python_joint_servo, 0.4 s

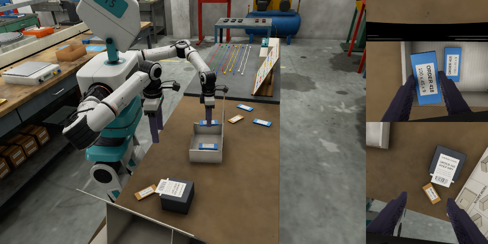R joints 124 72 -93 126 -63 107 -122, 311 -298 1107, -1 0 -100, 0 -100 0, 76. L joints 98 20 -106 85 -81 79 -109, 494 78 921, -1 1 -100, 14 -99 -1, 44. Torso joints 380. Base. Camera 539 -1128 1700, -13 83 -54, 99 12 -5
right.servo_j([2.170, 1.251, -1.623, 2.198, -1.098, 1.874, -2.125])
right.gripper.move(0.076)
left.servo_j([1.706, 0.351, -1.841, 1.488, -1.421, 1.373, -1.897])
left.gripper.move(0.044)
torso.move(0.380)
base.move(0.000, 0.000, 0.000)

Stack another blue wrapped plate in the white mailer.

right.servo_j([2.171, 1.252, -1.622, 2.199, -1.096, 1.874, -2.124])
left.servo_j([1.679, 0.166, -1.836, 1.368, -1.418, 1.354, -1.979])
left.gripper.move(0.028)
